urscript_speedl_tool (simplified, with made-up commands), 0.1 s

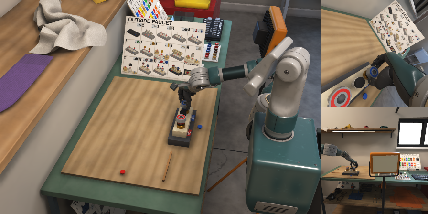R 107 1036 1391, 2 100 2, -31 -2 95, 34, tips 15 21 124, 24 70 125, 6 70 125, -11 43 56, -22 42 51. Base. Camera 1152, 0 60 80, 100 0 0

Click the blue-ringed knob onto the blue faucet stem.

speedl(in_tool([-0.005, -0.014, 0.014, 0.00, 0.00, 0.00]), a=5)
rq_move(201)
set_thumb([-0.033, -0.249, 0.093])
set_index([0.014, 0.129, 0.039])
set_middle([0.009, 0.128, 0.058])
set_ring([0.000, 0.000, 0.000])
set_little([0.000, 0.000, 0.000])
set_base([0.000, 0.000, 0.00])
